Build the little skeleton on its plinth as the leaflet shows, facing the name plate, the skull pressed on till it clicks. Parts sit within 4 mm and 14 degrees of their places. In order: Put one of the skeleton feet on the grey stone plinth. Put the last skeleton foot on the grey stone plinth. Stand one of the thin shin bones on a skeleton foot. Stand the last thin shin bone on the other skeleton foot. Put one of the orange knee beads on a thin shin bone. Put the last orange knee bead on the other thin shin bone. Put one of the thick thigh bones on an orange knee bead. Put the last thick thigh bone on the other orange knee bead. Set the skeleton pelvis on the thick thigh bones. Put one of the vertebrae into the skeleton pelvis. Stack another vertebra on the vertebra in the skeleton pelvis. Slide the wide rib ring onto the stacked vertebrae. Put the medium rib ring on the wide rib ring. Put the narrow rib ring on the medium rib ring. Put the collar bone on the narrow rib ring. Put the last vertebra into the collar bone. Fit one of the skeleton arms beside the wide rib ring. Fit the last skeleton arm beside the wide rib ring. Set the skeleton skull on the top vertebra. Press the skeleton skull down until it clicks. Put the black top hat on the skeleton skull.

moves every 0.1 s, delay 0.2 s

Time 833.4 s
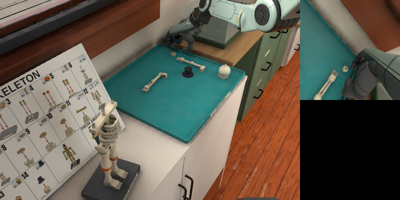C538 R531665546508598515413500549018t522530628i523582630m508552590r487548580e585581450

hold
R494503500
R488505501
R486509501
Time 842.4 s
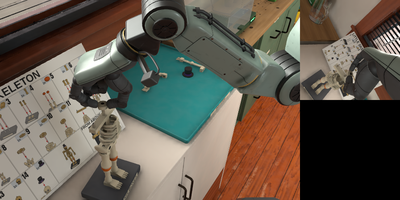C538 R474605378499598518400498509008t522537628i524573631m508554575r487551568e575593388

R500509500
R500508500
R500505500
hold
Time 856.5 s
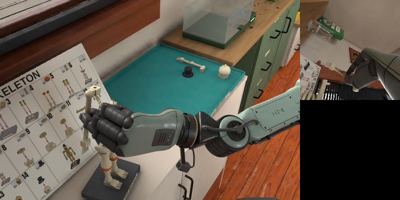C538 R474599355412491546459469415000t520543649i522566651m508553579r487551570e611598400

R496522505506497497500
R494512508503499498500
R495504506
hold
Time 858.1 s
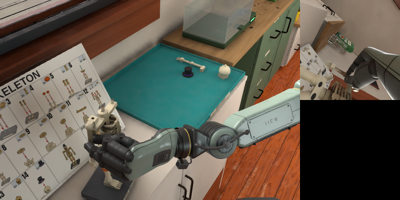C538 R471616360408492538463489408000t520543649i522566651m508553579r487551570e612598399

R500504500
R500503500501500500500
hold
hold
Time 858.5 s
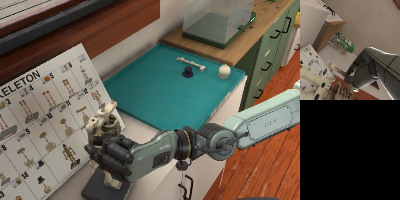C538 R471618360408492538463489408000t520543649i522566651m508553579r487551570e612598399

hold
R500503500
R500505500
hold
hold
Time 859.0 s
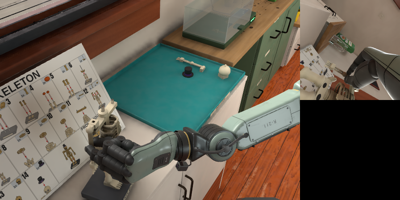C538 R471619360408492538463489408000t520543649i522566651m508553579r487551570e611599399

hold
R499500499t500504499i500497499
Rt499500500i500499500
R500500499t500499500i500501500
R502500498t500499500
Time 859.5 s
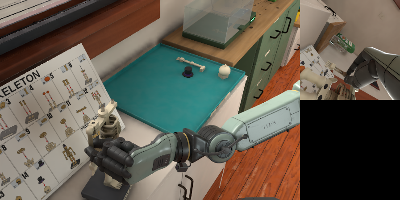C538 R471619360408492538463489408000t520543649i522567651m508553579r487551570e611599399

R506500496t500499500i500501500
R510500494t500499500i500501500
R511501493t500495500i499505500m500500501r500500501
R511502494t500495500i499507500m500501504r500499505
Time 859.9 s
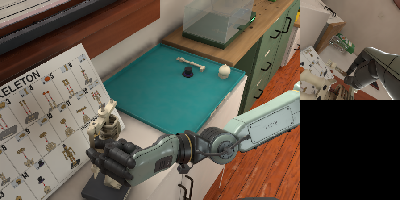C538 R473619358408492538462489408000t520541649i522568651m508553579r487551570e612598400

R507501496t500497500m500500505r500499506
Rm500500505r500499506
Rr500499505
Rm500500503
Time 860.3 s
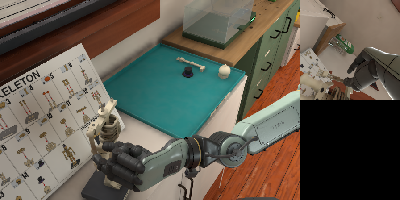C538 R476620356408492538462489408008t520537649i521575651m508553583r487549576e614598401

Ri500500499m500500503r500499502
R501499499r500500501
R504497496499500501500t500497500i500503500m500500502r500500501
R508492493498500503500m500500502
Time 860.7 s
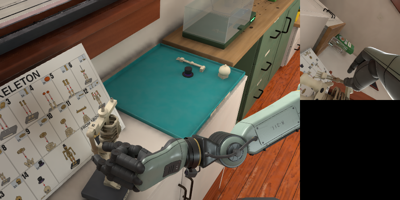C538 R476620356408492538463489408008t520537649i521575650m508553587r487548579e614598401

R506480495496501507500
R500468500495503510500m500499502
R493462512495507510500
R487462525495510509500
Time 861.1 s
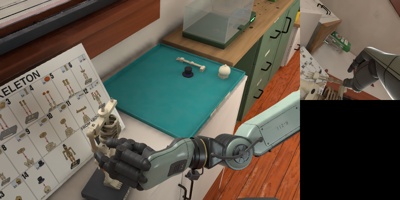C538 R478611355410485541462481410012t520534649i521578651m508553589r487548580e614598401

R485465534495512508500
R486470540496513506500
R487476544497514504500
R489480547497514503500
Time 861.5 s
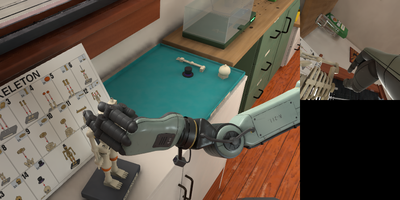C538 R473595370420479557450469419012t520534649i521578651m508552590r487549580e611599399

R491484549496514501500
R493488550496514500500
R495491551496514499500
R497493552496514498500
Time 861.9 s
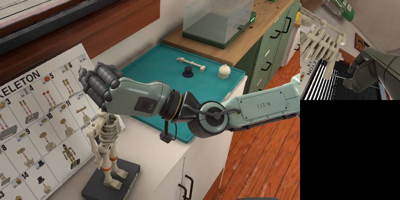C538 R469588392435481573435464433012t520534649i521578651m508552590r487548580e609599398

R499495552496514498500
R501498552496514497500
R504501552495514497500
R506503552495513496500
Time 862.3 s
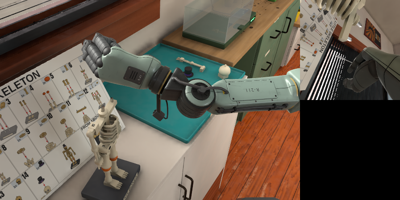C538 R469585415451487586422463450012t520534649i521578651m508552590r487548580e607599397

R509505552494513496500
R511507552494513496500
R513509550494512495500
R515510549493511495500
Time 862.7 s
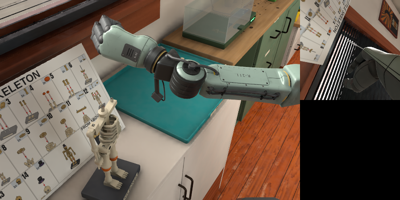C538 R473588439468497595412464469012t520534649i521578651m508552590r487548580e605599397

R517512548493511495500
R519514548493511495500
R521515546492511495500
R523516544491510496500
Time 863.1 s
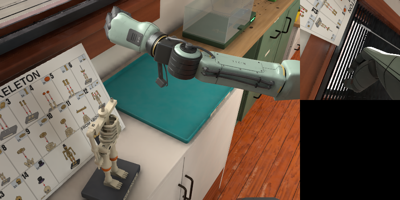C538 R481593461484509598406469488012t520534649i521578651m508552590r487548580e604599397

R525518543491510496500
R527520541491510495500
R529521539490509496500
R531522537490508496500
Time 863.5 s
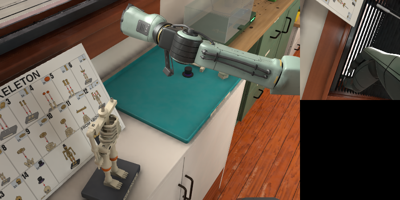C538 R492601480500522597403475506012t520534649i521578651m508552590r487548580e604599398

R532523535490508497500
R533524532489509497500
R535526529489509498500
R536527527489508498500
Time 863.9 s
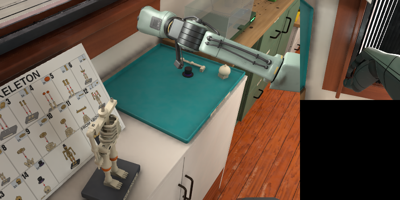C538 R507612496514537592404482522012t520534649i521578651m508552590r487548580e605599398

R537528524488507499500
R538528522488507500500
R539529519488508500500
R539531515487508501500
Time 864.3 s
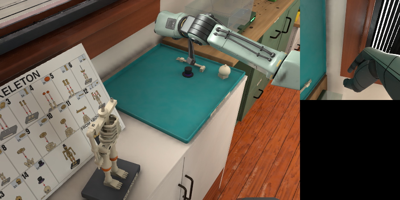C538 R524626507524552582407489535012t520534649i521578651m508552590r487548580e606599398

R539533511487508502500
R539533508487508502500
R538534505487508503500
R536534502488508504500
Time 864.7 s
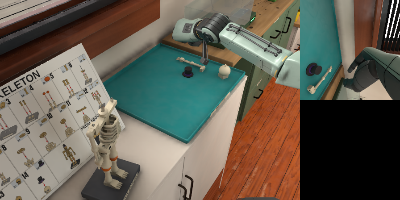C538 R541641512532568566412495548012t520534649i521578651m508552590r487548580e607599397

R530531499490507503500
R523526498492506503500
R514520498494504502500
R507513498497503501500
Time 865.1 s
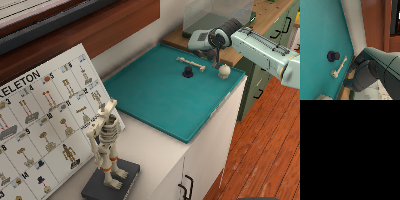C538 R555655511534579551418499557012t520534649i521578651m508552590r487548580e608599395

R502506499
hold
R500500500
hold
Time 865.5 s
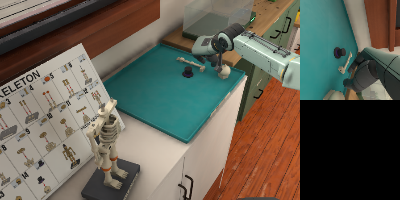C538 R557659511534581548419499559012t520534649i521578651m508552590r487548580e607599395

R499500500
R494502501
R488505503499499500500
R487511503
R489516502
R494515501
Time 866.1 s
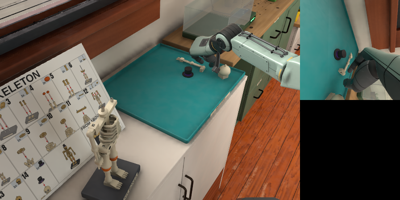C538 R554660512534581547419500559012t520534649i521578651m508552590r487548580e606599398

R498510500
R501506499
hold
hold
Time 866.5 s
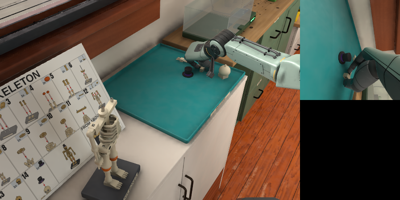C538 R551666512534581547419500559012t520534649i521578651m508552590r487548580e605599400

Rt500503500i500497500
Rt500506500i501493500
hold
Rt500505500i501492500
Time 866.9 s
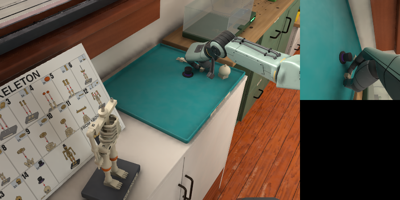C538 R551666512534581547419500558008t520537649i521576651m508552590r487548580e605599400

Rt500505500i501492500
Rt500505500i501492499
Rt500501500i501493499
Rt500504498i501492497m500500498r500500499
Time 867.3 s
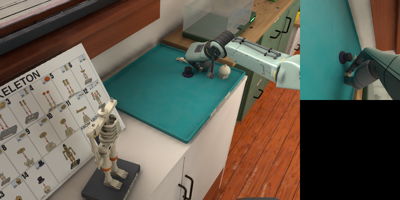C538 R551666512534581548419500558000t520541649i521570652m508552590r487548580e605599400

R500500499t501507497i502491497m500499496r500500496
R500495499t501509497i501492497
R500489500t501509498m500500496r500500496
R500483501t500506499i500494499m500500496r500500497
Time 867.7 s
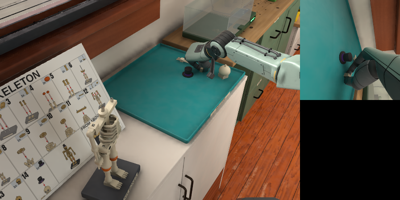C538 R552666512534581547419500559000t520541649i522567651m508551587r487549577e605599400

R500480501r500501497
R499483500t501506499i501493498m500501497
R500488500
R500494500
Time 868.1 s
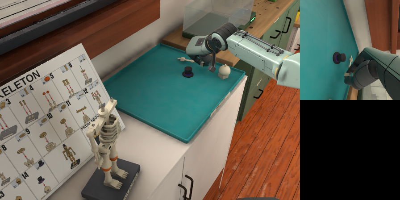C538 R551658512534581547419500558000t519541649i521568651m508552583r487549573e606599399

R500498501
hold
hold
R499497500500501502500
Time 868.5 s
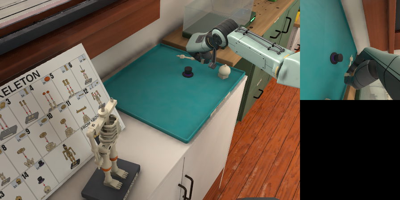C538 R552656512534581547419500558000t519541649i522568651m508553582r487550573e606599399

R497494499499502504500
R494492498498504507500
R490491498497506510500
R486492497496508513500
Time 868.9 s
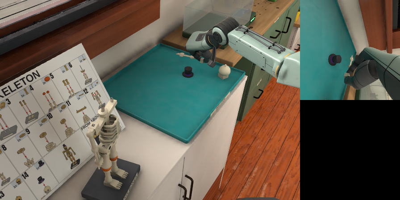C538 R550654511531584545421496561000t519541649i522568651m508553582r487550573e606599398

R482493496496508515500
R481495495496508515500
R481496495496509516500
R481497495495509516500
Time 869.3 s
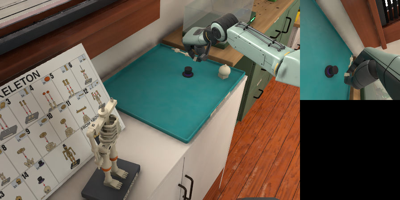C538 R542652509517592536431484571000t519541649i522568651m508553582r487550573e605599399

R482498494495509515500
R482499494496509515500t502507498
R481500494496509516500i501493498
R481500494496508516500t502508498i501492498m500500499r500501499
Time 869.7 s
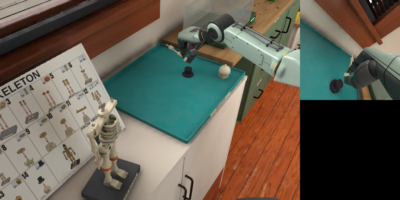C538 R533651506499596528447475581000t519541649i522568651m508553582r487550573e605599399

R481500494496508516500t502508498i501491498m500500498r500501498
R482501494495509516500m500500497r500501497
R481501494495509515500
R481501494496509515500
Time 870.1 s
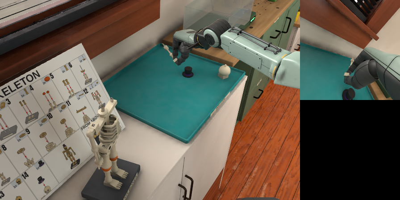C538 R524651503479595523466471589000t520542649i521568652m508553580r487551571e605599399

R481502493496509516500
R482503493496508516500
R482503493496508516500
R481503493495509516500t500507498i501492497
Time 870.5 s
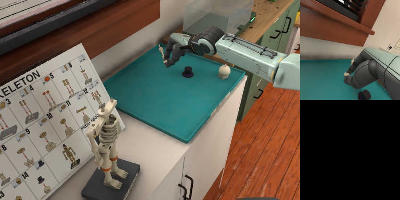C538 R514652500460589521485471594000t521542649i521568652m508553579r487551570e605599399

R481503493495509516500
R482503493496509515500m500500501r500500501
R482504493496509515500
R482504493496508515500t501506498i501493498
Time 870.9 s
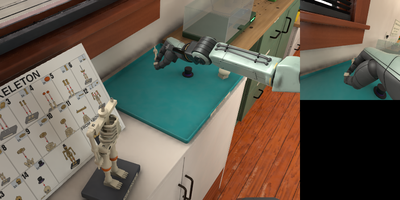C538 R505653497443579522504477597000t520542649i522568651m508553579r487551570e603599400

R483505494495508514500i501494498m500500502r500499501
R484506494495508513500r500499502
R485506493496507513500m500500502
R485506492496507513500
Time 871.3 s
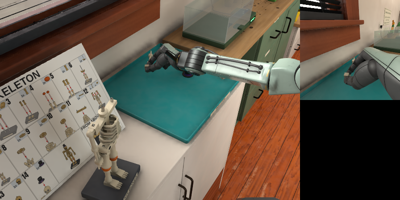C538 R497655494430567525521486597000t520542649i521568651m508553581r487550571e600598402

R486508492496508513500
R489509493497507512500
R495510494497505509500
R502511495498503506500
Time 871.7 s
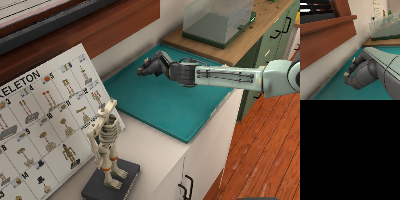C538 R491657491421554530533496594000t520542649i521569651m508553582r487550572e596598404

R508511496
R512512496
R515510495499500499500
R515506495498501497500
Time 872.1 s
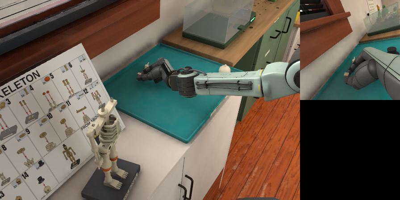C538 R493662489419550531535499594000t520542649i521568651m508553582r487550572e596598403

R511503497498501495500
R508502498498500494500
R506501499498500494500
R504501499498500494500
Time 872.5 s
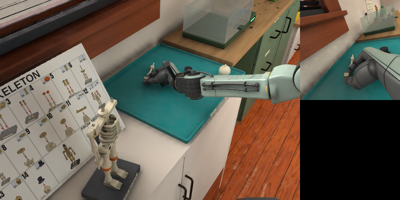C538 R499664488423556530536500593000t520542649i522568651m508553582r487550572e600598401

R503501498497500494500
R503501498497500494500
R503501499498500495500
R502502499498500495500
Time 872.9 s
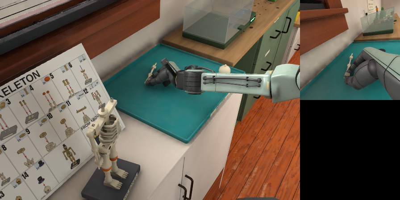C538 R501665487428564528536500593000t520542649i522568651m508553582r487550572e601598401

R501502499498500496500
R500500500499500497500
R501500500499500497500
R501500500499500497500
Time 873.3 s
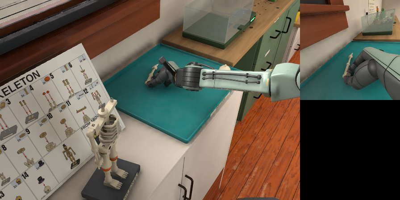C538 R502666487433569526536500593000t520542649i522568651m508553582r487550572e600598401

R500501500499500498500
R500501500499500498500
R501501500499500497500
hold
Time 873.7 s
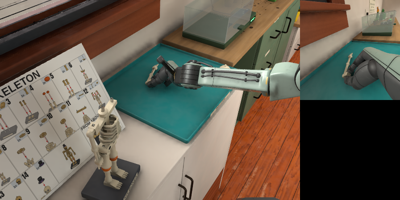C538 R502666486435572525536500593000t520542649i522568651m508553582r487550572e600598401

R500500500499500498500
hold
hold
Rt501505499i501494499
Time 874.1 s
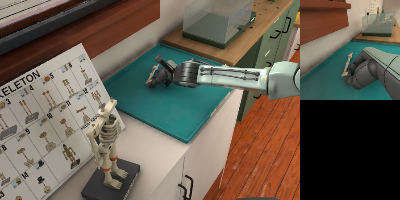C538 R502667486437574524536500593000t520542649i522568651m508553582r487550572e600598401

Rt500502500i500497500
Rt500499500i500500499
Ri500501500
Ri500501499
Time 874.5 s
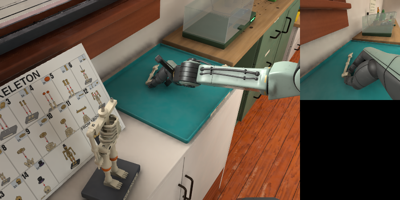C538 R502666486437574524536500593001t520541649i521569652m508553582r487550572e600598401

Rt500499500i500501500
Rt500498500i500502500
Rt500494500i499507500m500500501r500500501
Rt500490500i499510499m500499504r500499504
